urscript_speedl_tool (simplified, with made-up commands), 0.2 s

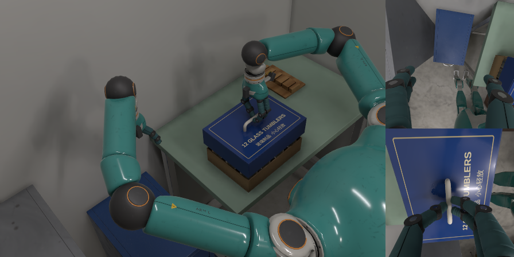R 121 974 988, 3 100 -5, 66 -6 -75, 4, tips 0 -12 145, 12 9 146, -12 9 147. L -225 892 776, 0 100 0, 71 0 71, 126, tips 0 75 145, 12 -74 147, -12 -74 147. Base. Camera 1968, -6 72 70, 100 8 0

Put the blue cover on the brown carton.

right: speedl(in_tool([0.001, -0.002, 0.058, 0.00, 0.00, 0.00]), a=5)
right: rq_move(255)
right: set_thumb([0.000, 0.000, 0.000])
right: set_index([0.000, 0.000, 0.000])
right: set_middle([0.000, 0.000, 0.000])
left: speedl(in_tool([0.000, 0.000, 0.000, 0.00, 0.00, 0.00]), a=5)
left: rq_move(0)
left: set_thumb([0.000, 0.000, 0.000])
left: set_index([0.000, 0.000, 0.000])
left: set_middle([0.000, 0.000, 0.000])
set_base([0.000, 0.000, 0.00])
